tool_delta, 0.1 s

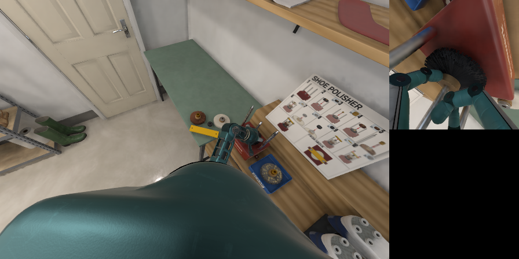R 331 682 366, 46 78 42, -82 20 53, 38, tips 0 -30 145, -18 -11 99, -26 15 153. Camera 800, 0 86 51, 100 0 0

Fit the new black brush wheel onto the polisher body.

R501500501500500500485t500507497i500500500m514492495
